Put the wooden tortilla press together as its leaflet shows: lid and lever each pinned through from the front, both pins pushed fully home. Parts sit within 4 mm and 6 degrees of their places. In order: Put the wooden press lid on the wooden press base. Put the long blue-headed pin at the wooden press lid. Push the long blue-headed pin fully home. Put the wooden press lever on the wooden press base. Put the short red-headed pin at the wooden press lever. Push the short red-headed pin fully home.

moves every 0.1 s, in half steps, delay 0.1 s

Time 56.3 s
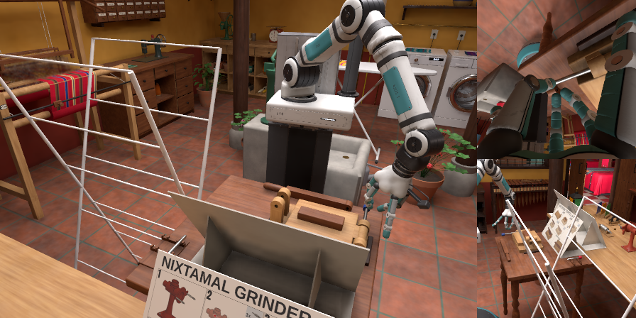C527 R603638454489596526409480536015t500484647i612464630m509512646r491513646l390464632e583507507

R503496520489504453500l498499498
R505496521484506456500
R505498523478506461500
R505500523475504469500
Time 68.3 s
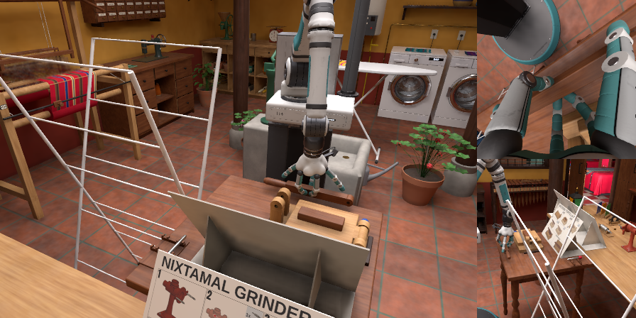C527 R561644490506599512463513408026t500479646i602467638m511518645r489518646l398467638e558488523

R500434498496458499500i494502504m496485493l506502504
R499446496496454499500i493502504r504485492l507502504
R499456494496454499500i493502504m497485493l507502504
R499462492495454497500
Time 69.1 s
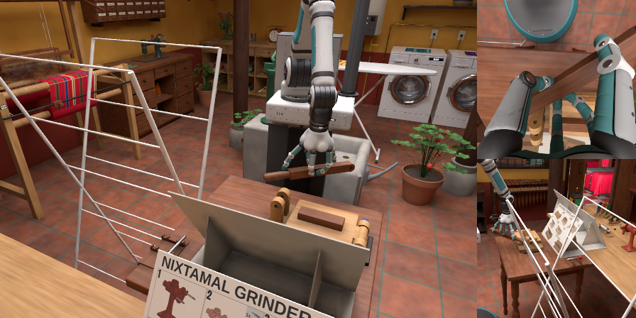C527 R561624487501600506532505405026t500479646i589471645m511518645r489518645l411471645e559479542

R500468484496454499500m498484493r502484492
R499468482496454501500
R499470482496454501500
R499470480496454501500
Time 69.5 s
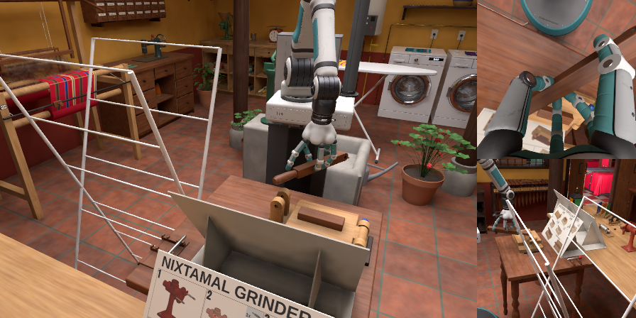C527 R561617482500600503564503423026t500479646i589471645m511518645r489517645l411471645e559478547

R499472478498454500500m499484493r501484493
R499474476498454500500
R498476474496452501500
R498478474496452501500
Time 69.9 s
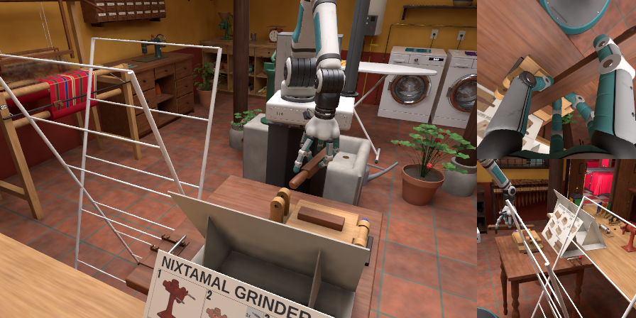C527 R561612476498600501587502451026t500479646i589471645m511517645r489517645l411471645e559477548

R500480474496454501500m500484494r500484493
R500482472496454503500
R500484470496454503500
R500486470496454503500
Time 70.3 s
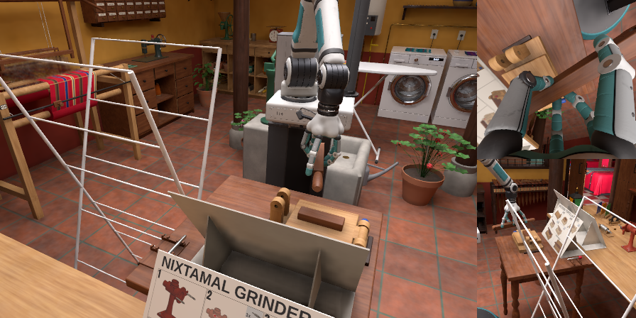C527 R561608469497600498599502485026t500478646i589471645m511517646r488517645l411471645e559478547

R498488470498454502500
R499490468498454502500
R499492468497454505500t500520488m501484493r499484493
R499494468497454505500
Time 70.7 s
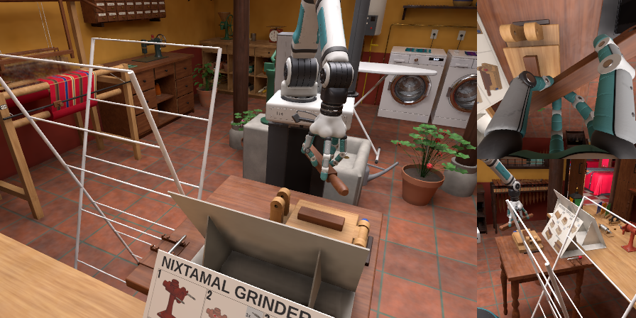C527 R561607462496600495598505521026t500478646i589471645m511517646r488517645l411471645e560479543

R499496468497454505500
R499498468497454505500m502484494
R500500470499454504500
R498504470499454504500m503484494r498484494
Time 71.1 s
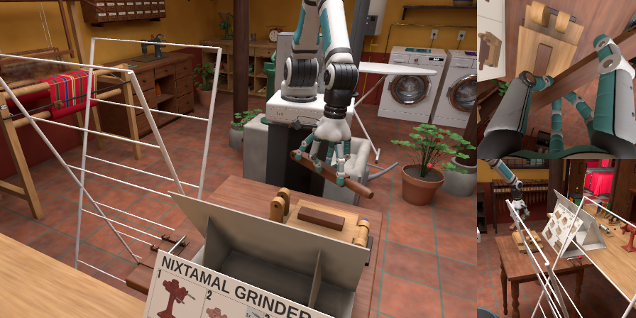C527 R561607454495600492584509554026t500478646i589471645m512517646r488517645l411471645e560480538

R497508468497454505500
R499512464497454505500
R501524464499456506500
R499532464499458506500
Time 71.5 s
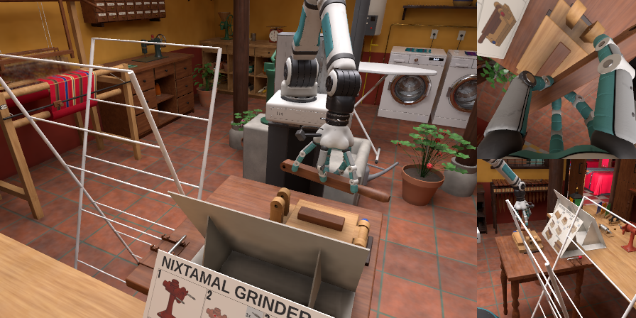C527 R561611446494599489559512580026t500478646i589471645m512517646r488517646l411471645e560484531

R500540472499468504500
R499544482498480502500
R499534492498490500500
R498522500t500521488m503485494r497484494
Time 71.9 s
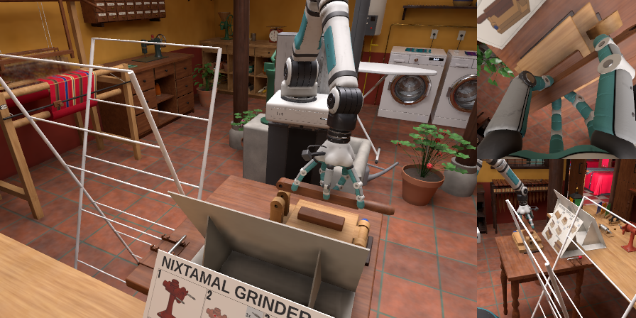C527 R561620440494599488544513589026t500478646i589471645m512517646r488517646l411471645e561488523

R498508502498500500500
R498500502
hold
hold
R498504502506500499500
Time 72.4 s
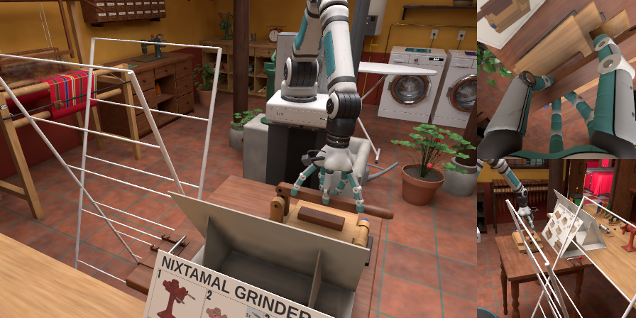C527 R561622440494599487544514589026t500478646i589471645m512517646r488517646l411471645e561489522

R498510500510500501500m504484494r496484494
R498512498
R498508502502500500500
R499504506
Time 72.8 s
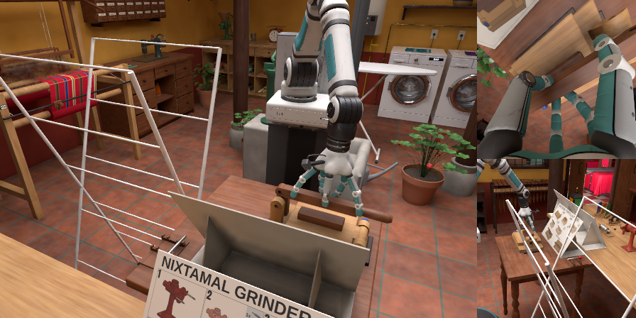C527 R561624440494600492544510589026t500478646i589471645m512517646r487516646l411471645e561491519

R501502506
R501502506
R501506506
R499512504
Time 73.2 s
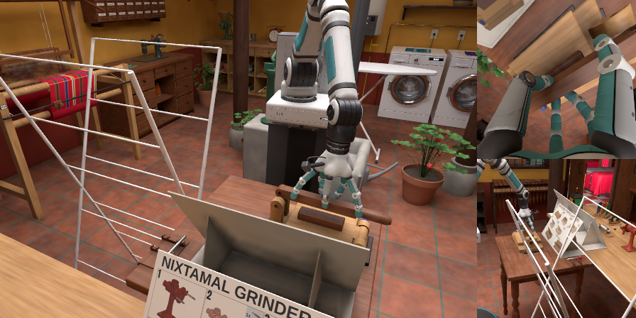C527 R561626441494600492544510589026t500478647i589471645m513516646r487516646l411471645e561492518

R498516502
R498518500
R498520500
R498516500
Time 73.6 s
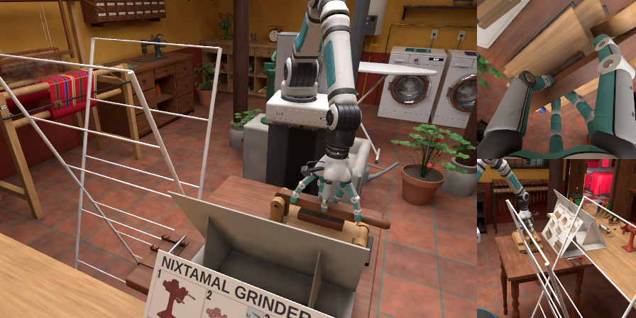C527 R561630441494600493544509589026t500478647i589471645m513516646r487516646l411471645e561494515

R498510500m504485495
R498504502
hold
hold
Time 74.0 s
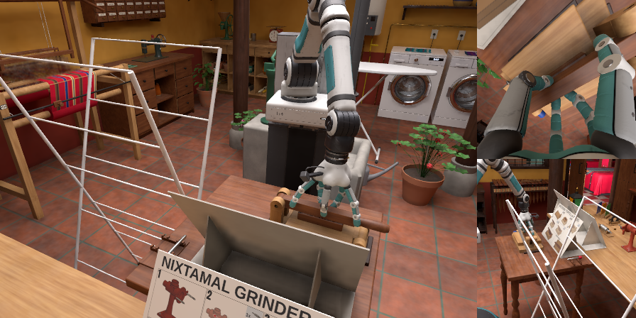C527 R561632440494600492544509589027t500478647i589471645m513517646r487517646l411471645e561495514

R498500502t500517491m499491496r502491496
Rt500506498m501496499r499496499
Rt500499500m501500500r499500500
Rm501500500r499500500
Rt500499499m501500500r499500500
Rm501501500r499501500
Rt500498500i502499499m503503500r497502500l498500499
Rt500498500r497502500
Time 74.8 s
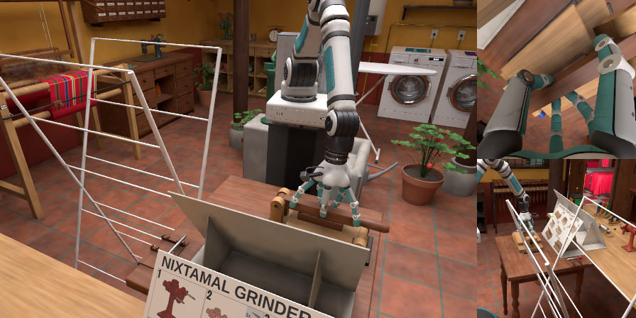C527 R561632441494600493544509589031t500475647i589471645m514519646r486518646l411471645e561495514

Rt500498500
Ri509497495r500501500l491497496
Ri512496493m500501500r500501500l486495492
Ri513496492r500501500l487495492
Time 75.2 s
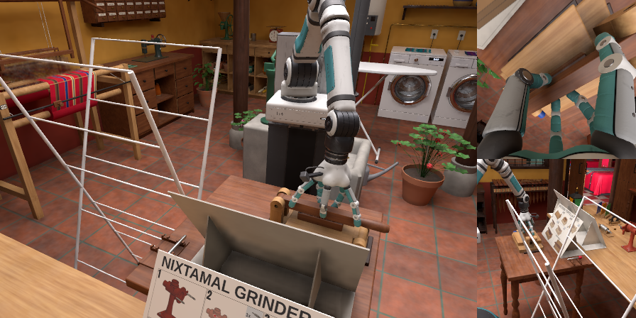C527 R561632441494600492544509589037t500473647i595469642m516521646r484520646l404469642e561495514

Ri511497493r500501500l488496491
Ri509497493l491497492
R500494502i508497494r500501500l493498494
R499476504
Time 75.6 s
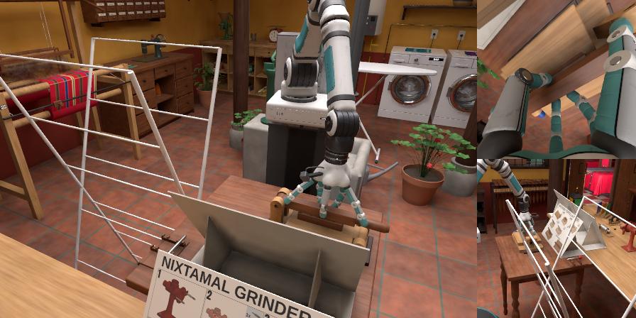C527 R561632441494600493544509589037t500473647i608465633m516521646r484521646l390464632e561495514

R495456505500506500500
R473448506500520498500i501500499
R446452506499536496500
R422466507501546496500
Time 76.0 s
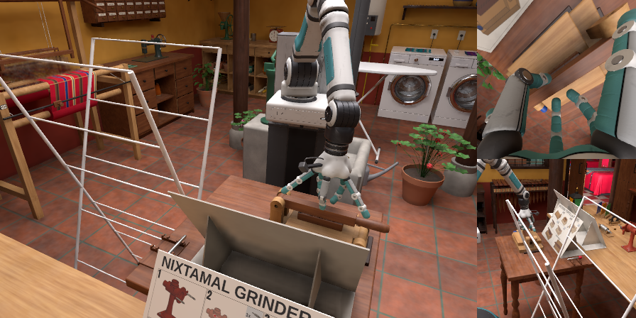C527 R557623441494600493553509584038t500473647i612464630m516521646r484522646l387464629e558490520

R408478507504550497500
R404486510506550499500
R403492514508548499500
R401496516508548501500
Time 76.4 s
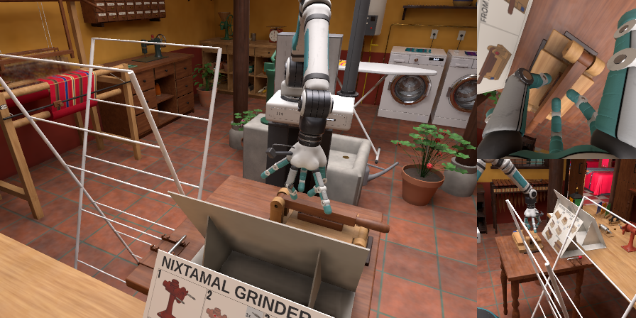C527 R537619443495600498581505558038t500473647i612464629m516521646r484522646l387464629e550490521

R401496516506548501500
R402500518506548501500
R402502518508548503500
R402502518509548505500
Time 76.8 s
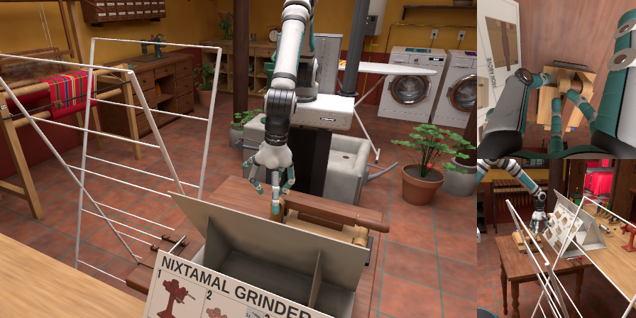C527 R515619447495600506597503525038t500473647i612464629m516521646r484522646l387464629e541494519

R401504516509550505500
R403506514507550505500
R405508512507550505500
R406512505507550505500
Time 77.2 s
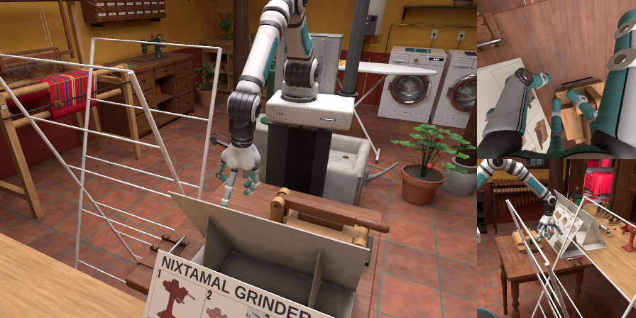C527 R493621450496599514599506486038t500473647i612464629m516521646r484522646l387464629e530500515

R407516497507550507500
R409522487505550507500
R414528478501550508500
R420540465499546508500
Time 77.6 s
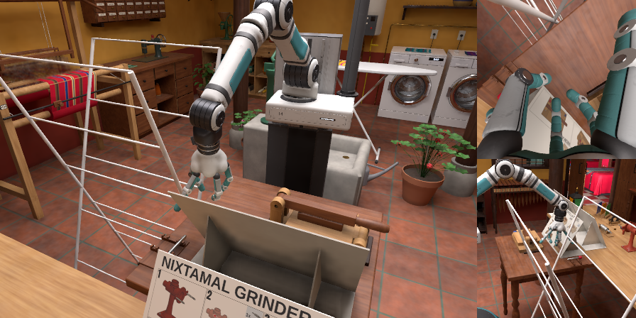C527 R473625448499598519586511450038t500473647i612464629m516521646r484522646l387464629e519513509

R429550454495536505500
R440560446490522499500
R452562444483506496500
R462554445477482491500
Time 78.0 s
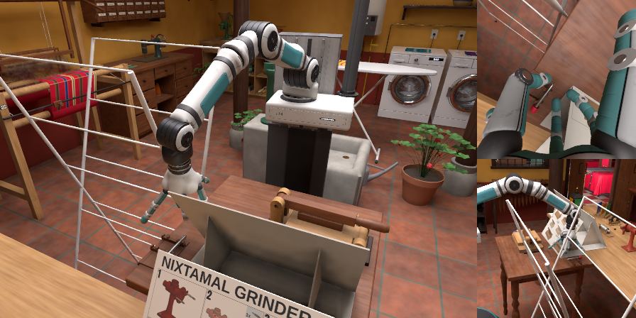C527 R458637437502599515571509431038t500473647i612464629m516521646r484522646l387464629e509534503

R472540445474464488500
R484522456477464491500
R493506469481468495500
R499496480486476498500
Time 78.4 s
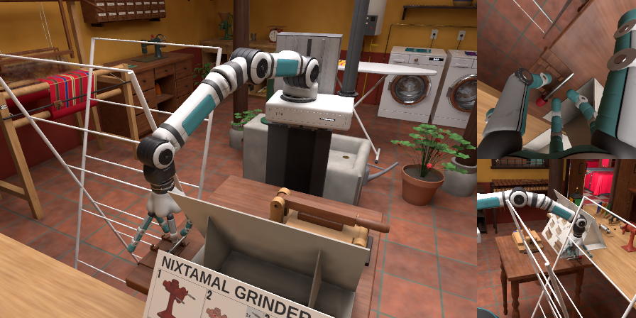C527 R452645426508600500585493448038t500473647i612464629m516521646r484522646l387464629e505546502

R501498490492486499500
R501498496496492499500
hold
hold
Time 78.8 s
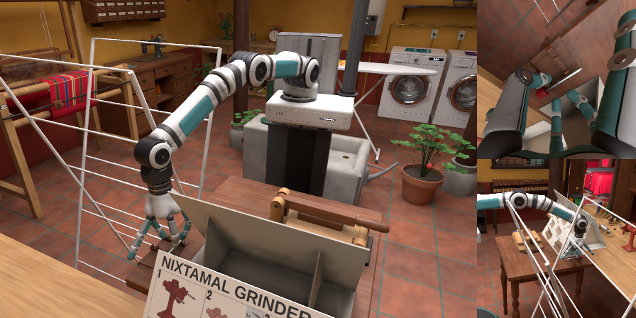C527 R452645424510599496590490457038t500473647i612464629m516521646r484522646l387464629e505547502

hold
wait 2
R502496500
hold
R502498502
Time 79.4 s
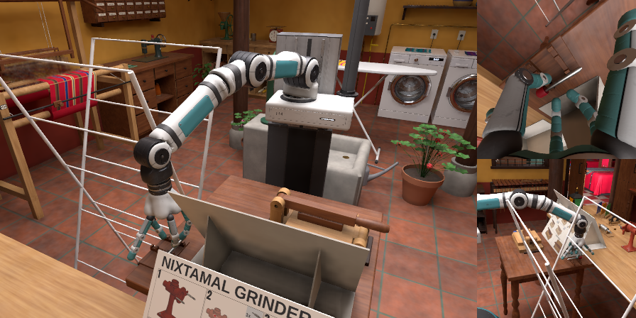C527 R452645423510599496590490457038t500473647i612464629m516521646r484522646l387464629e505547502

hold
hold
R504508501t500504500m498498500r502498500
R508518501t500505500m497496500r503497500
R510522501t500505500r503497500
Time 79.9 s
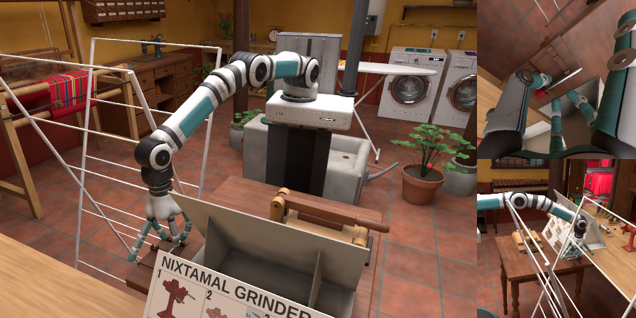C527 R453647423510599496590490457033t500476647i612464629m515520647r485520646l387464629e505548502

R508522501t500505500m497496500r503496500
R505520503t500505500m497496500r503496500
R502516502r503496500
R502508502t500503499m498498499r501498499
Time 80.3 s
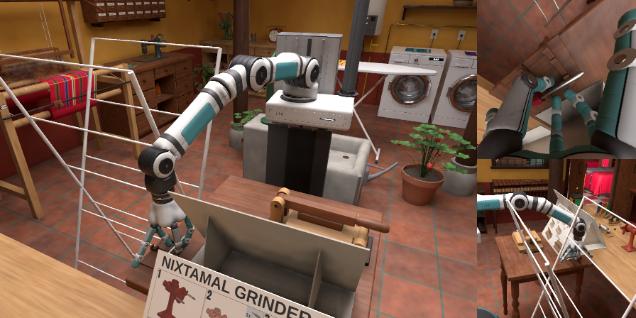C527 R454652423510599496590490457022t500482647i612464629m511516647r488516647l387464629e505551501

Rt500509495i496501504m495493496r504494496l503501503
Rt500499500i501500500m500499500r500499500l500499500
Rt500498501m501501501l500500499
Rr498503502
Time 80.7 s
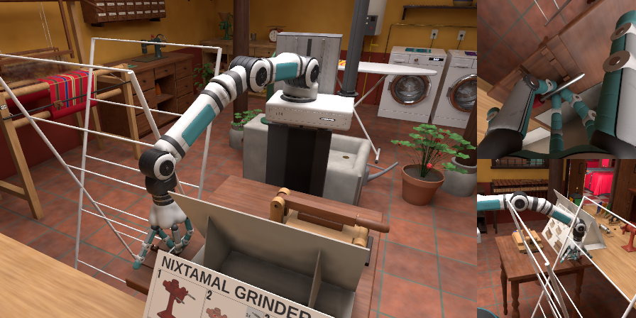C527 R454652423510599496590490457017t500484646i612464630m510513646r490514646l388463630e505551501

Rr500501501l499500499
Rt500500501m499499501r501500501
Rt500504500m497497500r503497500
Rm497496500r503496500
Rt500505500m497495500r503495500
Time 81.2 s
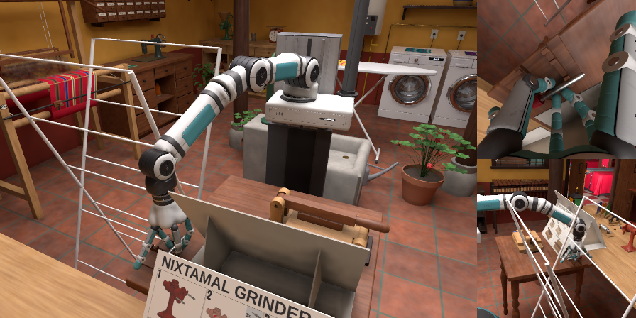C527 R454652423510599496590490457016t500485646i612464631m509513647r491514647l389464631e505551501

Rt500504500m497496500r503496500
Rm497495500r503495500
Rm498497498r502497498
Rt500507495i499500500m496494495r504494495l500500499
